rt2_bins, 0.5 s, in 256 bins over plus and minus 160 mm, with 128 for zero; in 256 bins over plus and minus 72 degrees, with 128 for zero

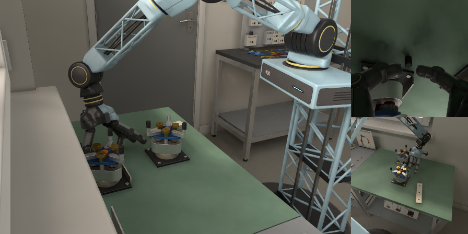R 796 96 29, -18 22 -96, -86 -51 5, 23, tips 0 -25 158, 30 124 157, 0 22 160, -30 124 157. Base. Camera 792 1020 562, -21 -89 -40, -98 22 2

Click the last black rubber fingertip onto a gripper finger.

0 127 131 115 128 128 128 213 128 128 128 128 128 128 128 128 128 128 128 128 128 128 128
